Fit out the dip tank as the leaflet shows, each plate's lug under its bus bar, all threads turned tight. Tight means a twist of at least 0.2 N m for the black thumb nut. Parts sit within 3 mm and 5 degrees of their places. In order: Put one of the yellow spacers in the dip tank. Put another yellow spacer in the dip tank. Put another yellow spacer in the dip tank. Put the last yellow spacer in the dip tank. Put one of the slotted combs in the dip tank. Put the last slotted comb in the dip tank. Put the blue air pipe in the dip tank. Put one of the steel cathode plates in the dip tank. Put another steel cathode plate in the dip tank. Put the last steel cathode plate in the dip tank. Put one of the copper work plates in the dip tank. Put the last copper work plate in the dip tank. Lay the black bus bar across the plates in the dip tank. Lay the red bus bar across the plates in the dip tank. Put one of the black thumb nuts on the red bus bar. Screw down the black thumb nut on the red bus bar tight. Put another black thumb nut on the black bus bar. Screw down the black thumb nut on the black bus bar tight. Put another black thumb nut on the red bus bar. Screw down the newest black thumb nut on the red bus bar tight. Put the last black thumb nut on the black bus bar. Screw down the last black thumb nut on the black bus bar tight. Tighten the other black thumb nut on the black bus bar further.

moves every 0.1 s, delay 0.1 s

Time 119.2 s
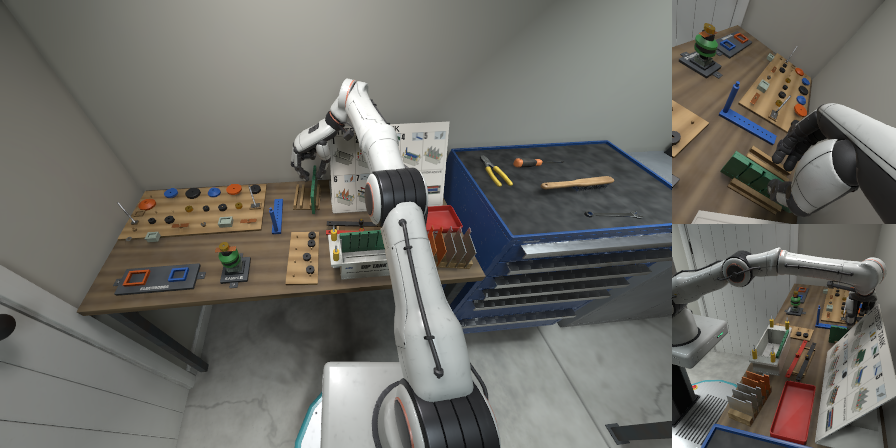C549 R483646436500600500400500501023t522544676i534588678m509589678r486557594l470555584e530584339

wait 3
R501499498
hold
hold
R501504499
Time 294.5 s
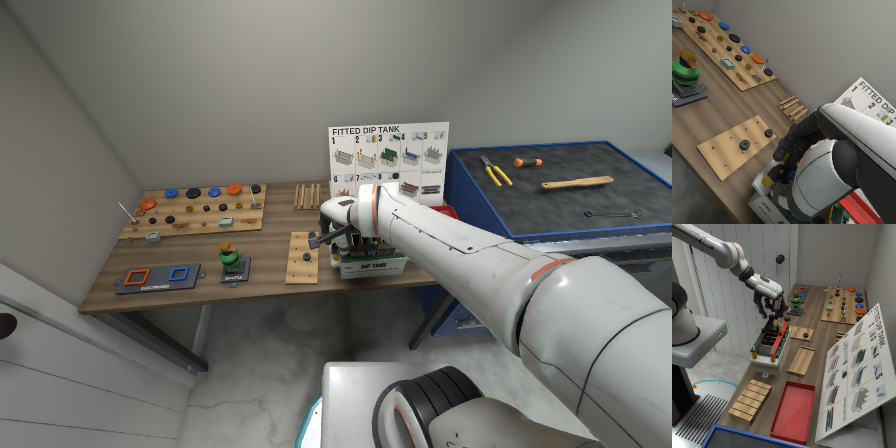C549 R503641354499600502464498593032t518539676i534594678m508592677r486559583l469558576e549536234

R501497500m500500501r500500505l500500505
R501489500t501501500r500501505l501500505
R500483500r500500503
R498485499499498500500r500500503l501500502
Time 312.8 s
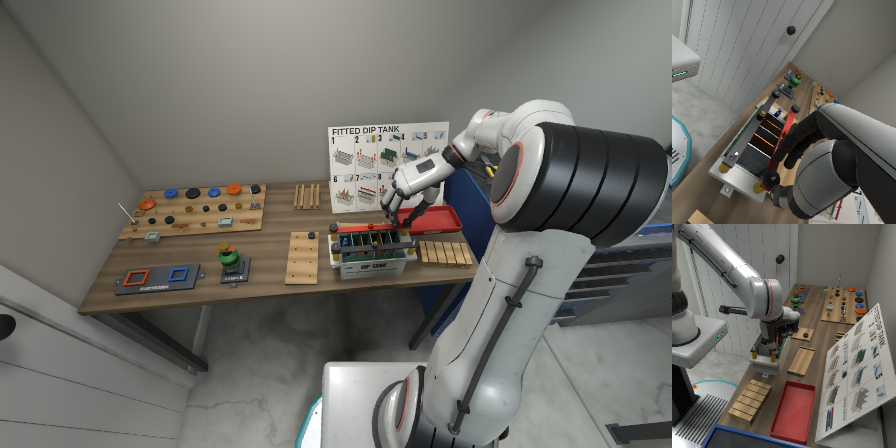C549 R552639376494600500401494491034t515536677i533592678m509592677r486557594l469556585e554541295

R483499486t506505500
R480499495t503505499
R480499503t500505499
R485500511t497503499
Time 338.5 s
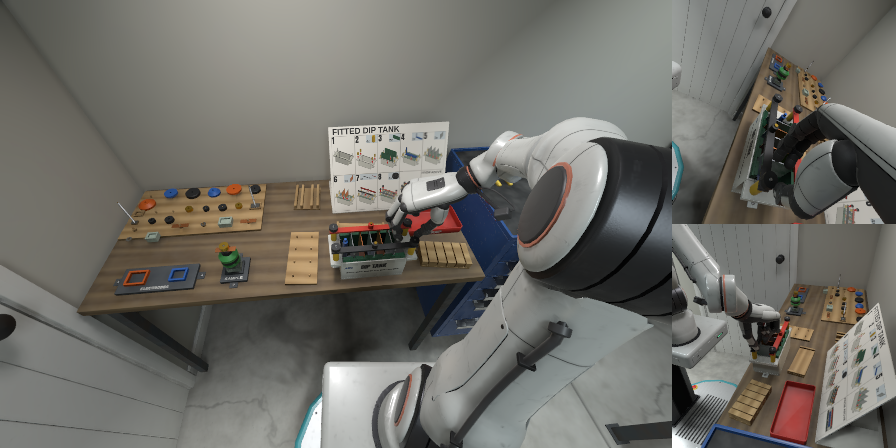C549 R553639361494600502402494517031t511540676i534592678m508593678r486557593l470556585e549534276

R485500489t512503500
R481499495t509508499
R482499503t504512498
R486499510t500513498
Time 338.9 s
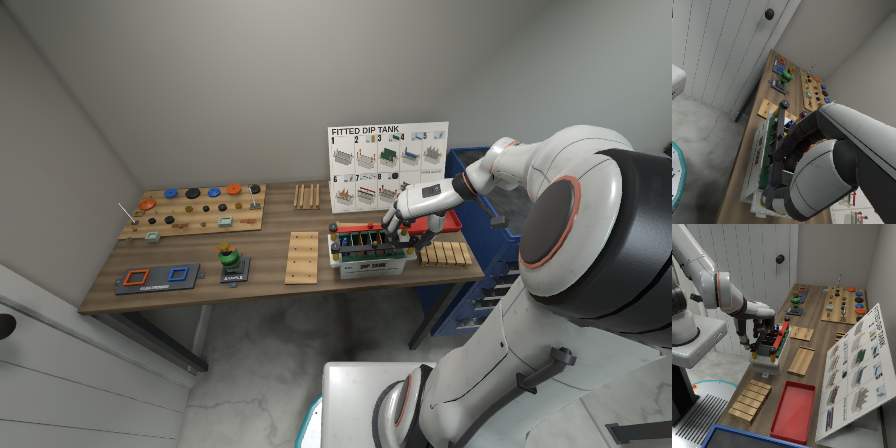C549 R548640357494600501402494517041t526530678i534592678m508593678r486557593l470556585e546533272

R494500515t496510498
R502500516t494506499
R509500512t494502500
R514500508t495499501
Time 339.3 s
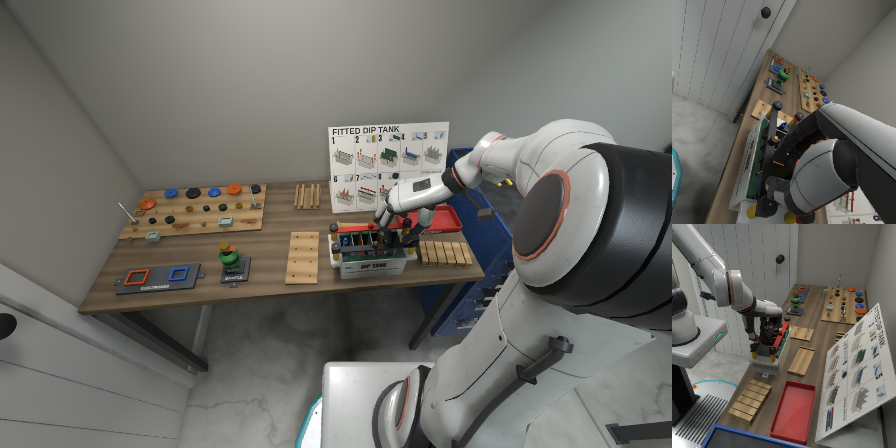C549 R545640362494600501402494517025t526546675i534592678m508593678r486557593l470556585e548534275

R517500501t496495501
R517501494t497492502
R515501488t499488503
R509501483t503485503
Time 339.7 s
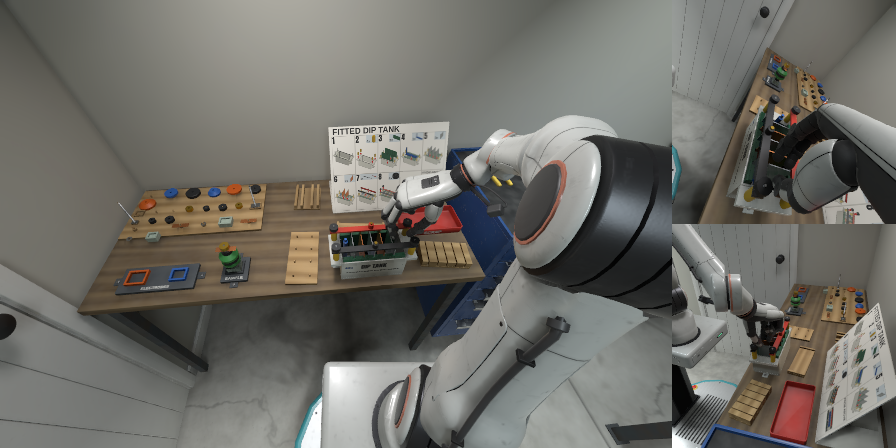C549 R551639364494600501402493517019t517552674i534592678m508593678r486557593l470556585e550534278

R501501480t508484504
R492501481t512491502
R485500488t512500501
R481500495t509505499
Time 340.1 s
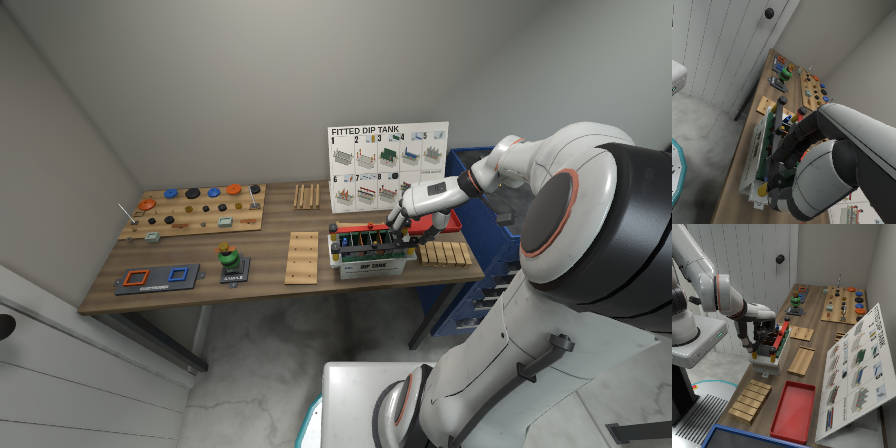C549 R552640358494600502402494517040t518531678i534592678m508593678r486557593l470556585e548534274

R482500503t505510499
R485499509t501512498
R492499514t496512498
R500499516t494508498
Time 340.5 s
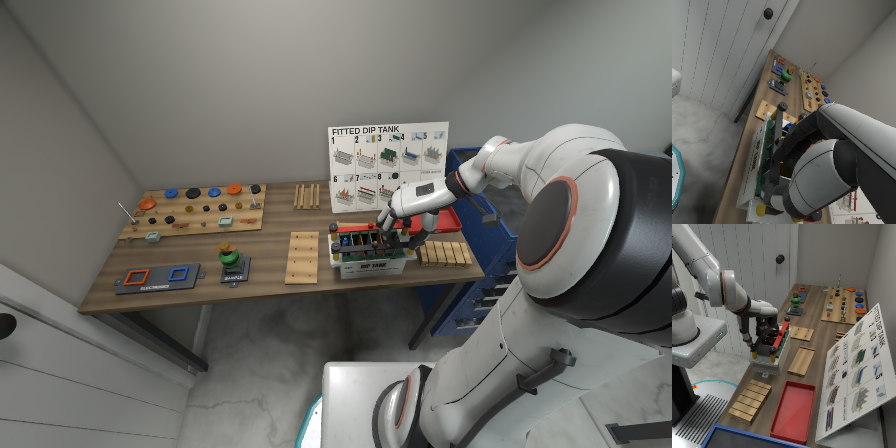C549 R546640358494600501402494517035t530536678i534592678m508593678r486557593l470556585e546533273

R509499514t492504499
R515500509t492500500
R517501502t493496501
R518500495t494491502
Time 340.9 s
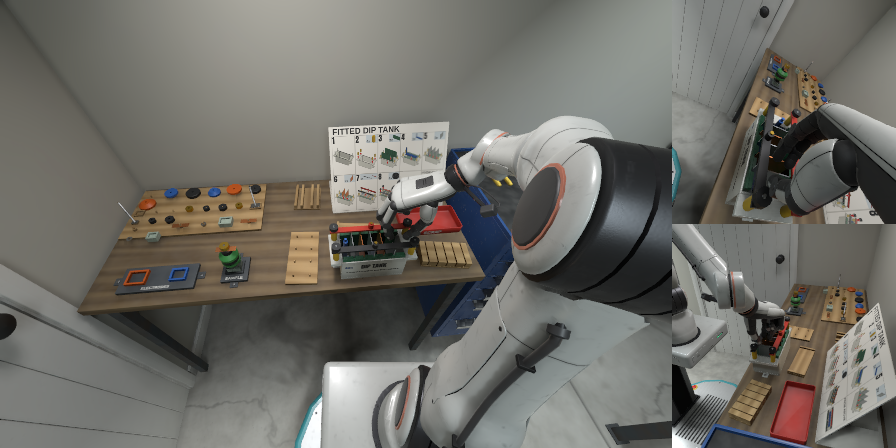C549 R548640364494600501402494517020t524551674i534592678m508593678r486557593l470556585e549534278

R515500488t498488503
R509500483t502486504
R504501486t507486504
Rt511491503
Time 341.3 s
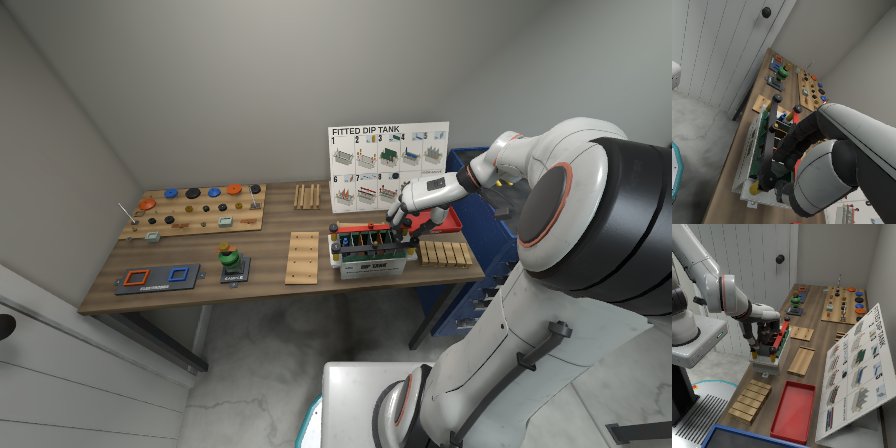C549 R553639361494600502402494517028t511543675i534592678m508593678r486557593l470556585e549534276

Rt511498501
R499500498t508502500
Rt505504499
Rt503506499
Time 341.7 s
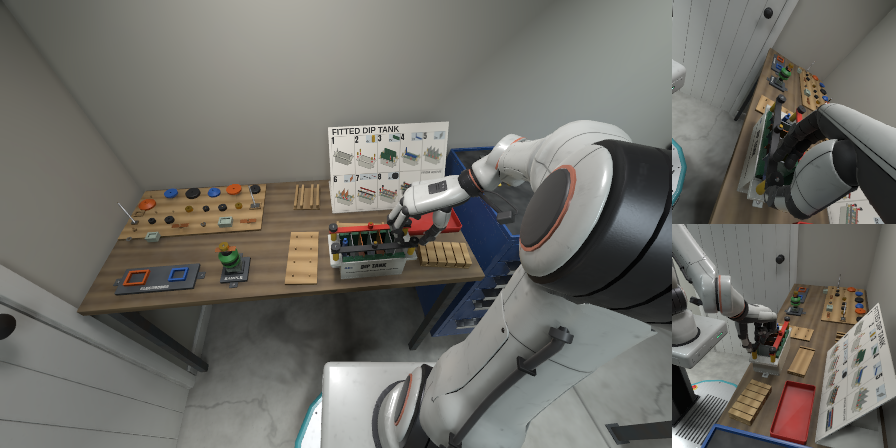C549 R554640360494600501402494517038t522533678i534592678m508593678r486557593l470556585e549534276

R500499499t502507498
Rt501508498
R498499495t500509498
R493499490t500509498
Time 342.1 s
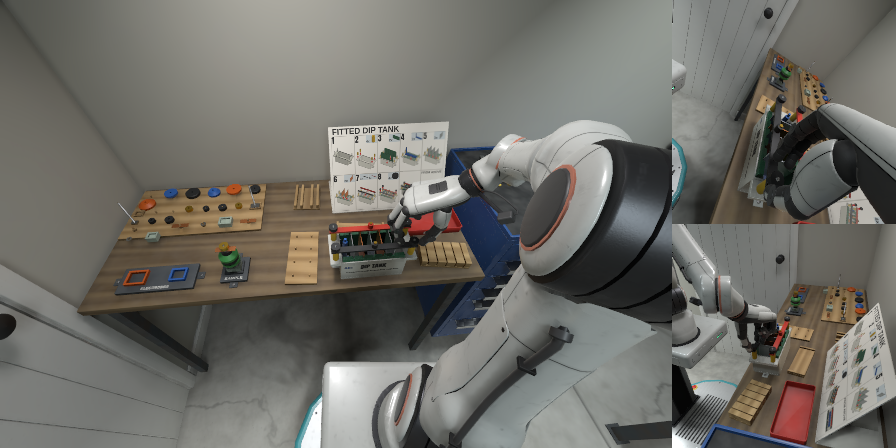C549 R554640359494600501402494517036t524535677i534592678m508593678r486557593l470556585e549534276

R487499489t500510498
R482498493t500511498
R480499500t499512498
R483499509t497511498
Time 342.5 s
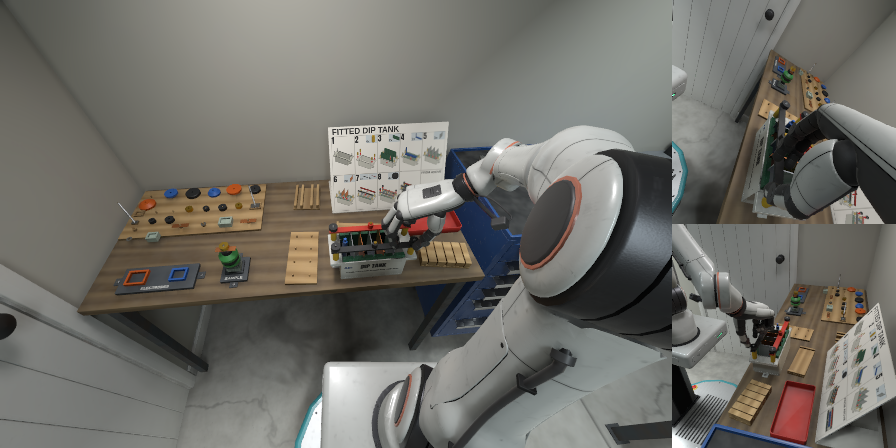C549 R548640356494600501402494517031t525540677i534592678m508593678r486557593l470556585e547533272

R489500514t496506499
R497500516t498498501
R505499514t499494502
R512499511t500494501
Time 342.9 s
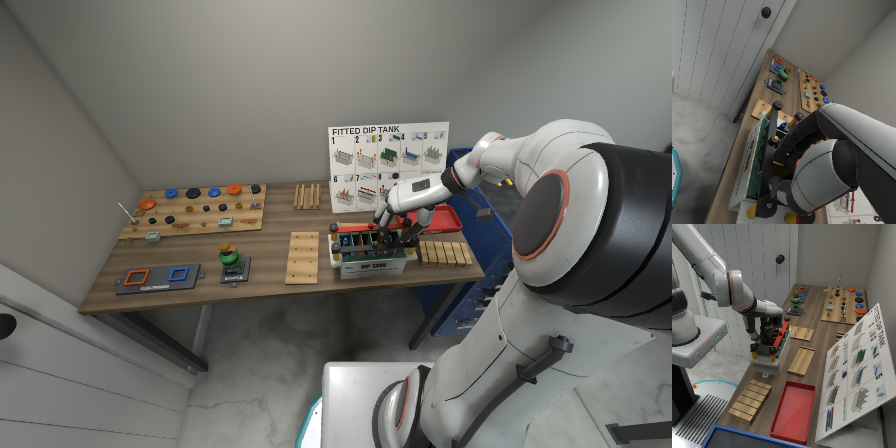C549 R545640361494600501402494517024t522547675i534592678m508593678r486557593l470556585e547534275

R516500505t500496501
R519500498t499493501
R518499490t500490502
R513500484t503488502
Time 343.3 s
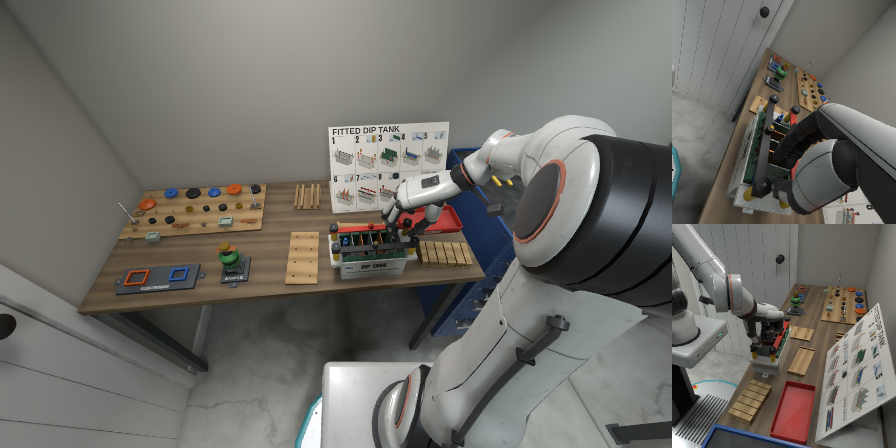C549 R552640364494600501402493517022t518549675i534592678m508593678r486557593l470556585e550535278

R505501479t507487503
R496501478t510493502
R488500483t510499501
R481499491t505504500
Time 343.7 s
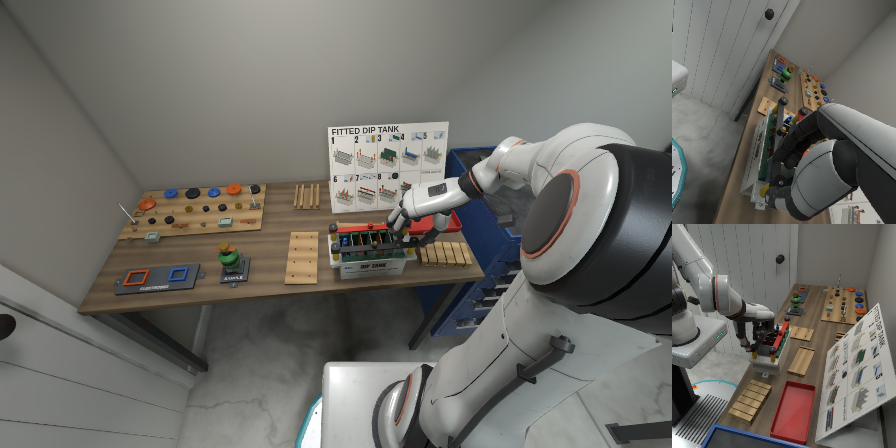C549 R552640357494600502402494517038t522533678i534592678m508593678r486557593l470556585e548534274

R480500500t502505499
R483500509t498506499
R489499515t497505499
R497499518t495504499
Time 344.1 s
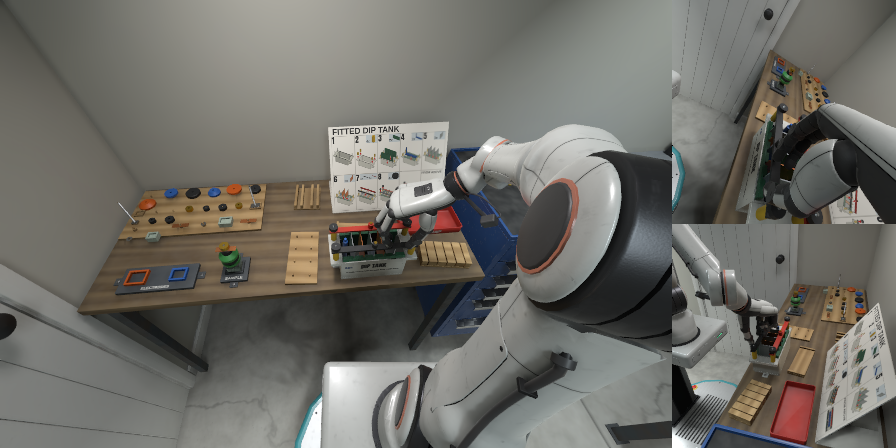C549 R545640358494600501402494517032t526539677i534592678m508593678r486557593l470556585e546533272

R506500517
R514500513t497500500
R519500506t499499500
R521500497
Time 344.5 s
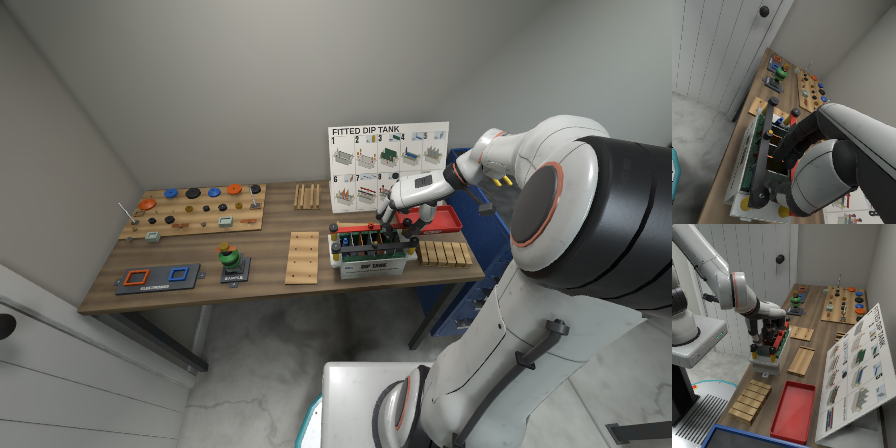C549 R548640365494600501402494517027t520544676i534592678m508593678r486557593l470556585e549534278

R518500489t501496501
R513500482t502493502
R507500482t505491503
Rt510490503
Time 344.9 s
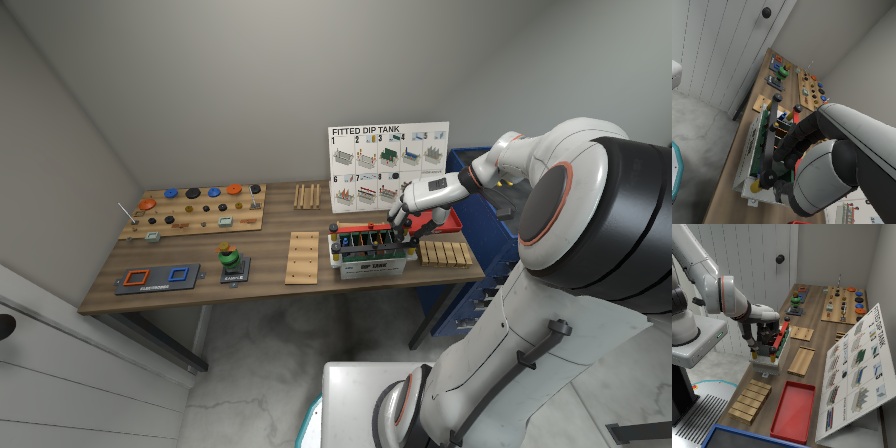C549 R554639361494600502402494517027t513544675i534592678m508593678r486557593l470556585e550534277

Rt511496501
Rt507500500
hold
Rt501503500
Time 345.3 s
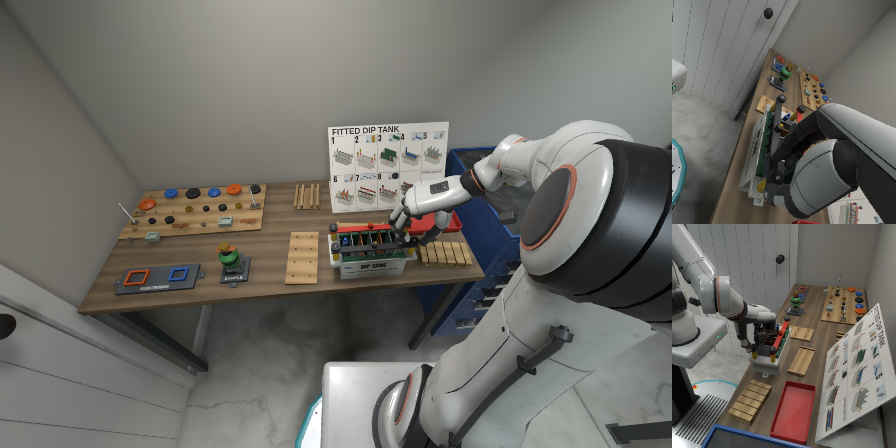C549 R555640359494600501402494517035t525536678i534592678m508593678r486557593l470556585e549534276

R501500499t499504499
R504502498499500497500t498504499
R506503498499500495500t498504499
R504501499t498502500
Rt498501500
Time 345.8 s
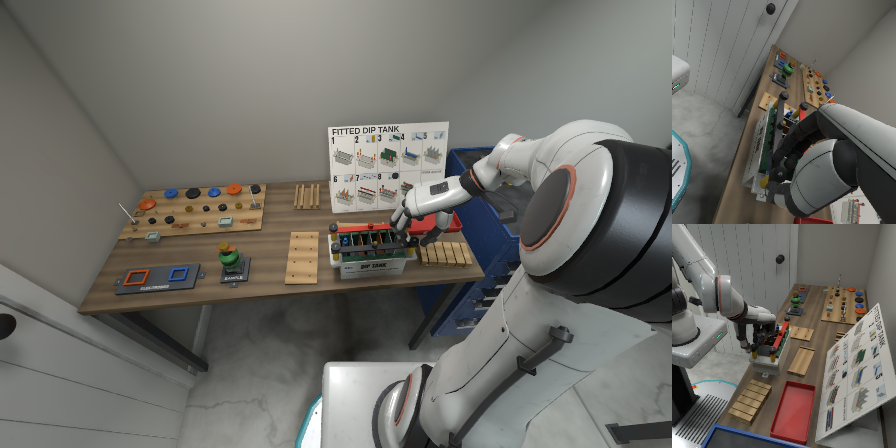C549 R556641359498600500401498517031t524540677i534592678m508593678r486557593l470556585e549534276

Rt498500500
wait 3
R500500499
R500501499
hold
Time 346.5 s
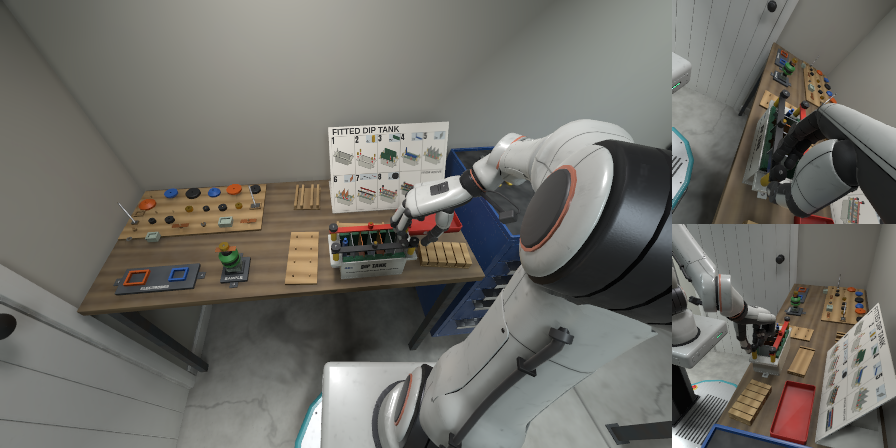C549 R557641359498600500401498517031t522541677i534592678m508593678r486557593l470556585e549534276

hold
R500500500
Rt500503500i500497500m501497500
Rt500506500i500494500m501494500
hold
Rt500505500i500494500m500494500
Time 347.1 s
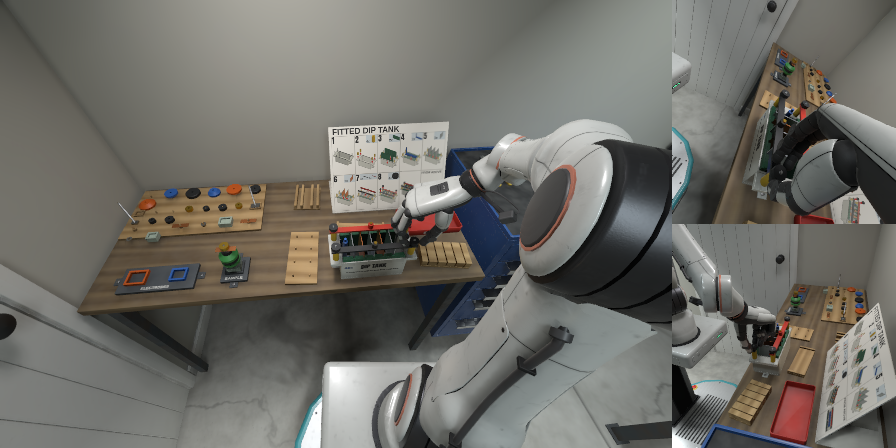C549 R557641359498600500401498517023t522544677i534589678m509589678r486557593l470556585e549534276

Rt500500499i500494500m500494500
Ri500494500m500494500
Rt500503499i500498499m500498499
Rt501516497i499494498m499494497r500500498l501500498
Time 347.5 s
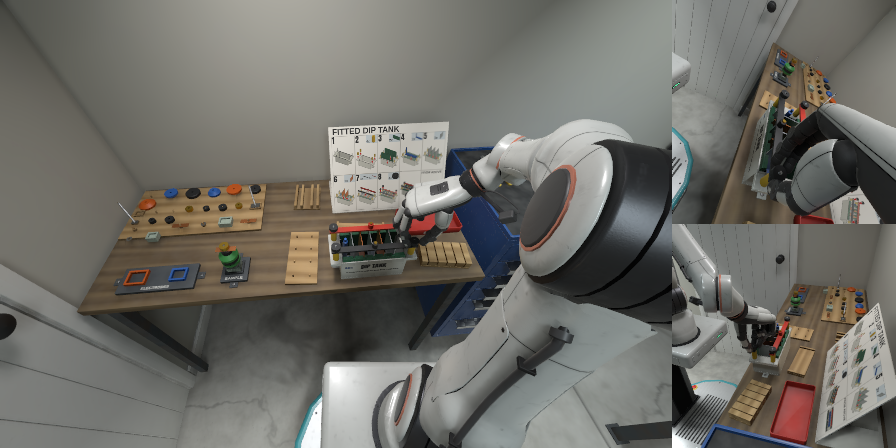C549 R556641359498600500401498517020t522543677i534584679m510585679r486557593l470556585e549534276

Rt502528492i498490496m499489494r500500496l501500496
R501500499t503535487i497485494m499484492r500500496
R500500500500502500500i497484494r500500496l501501496
R500500499500509500500t503533488r500500496l501501496
